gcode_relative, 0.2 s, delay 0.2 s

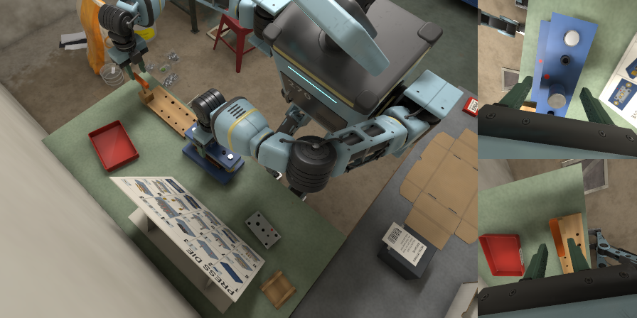R 424 -506 166, -1 0 -100, -100 -6 1, 35. L 404 -144 110, 0 -1 -100, 99 12 0, 84. Base. Camera 690 226 938, -34 -29 -89, -72 70 4

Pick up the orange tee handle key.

T2 G91 G1 X-0.1 Y0.1 Z-0.3
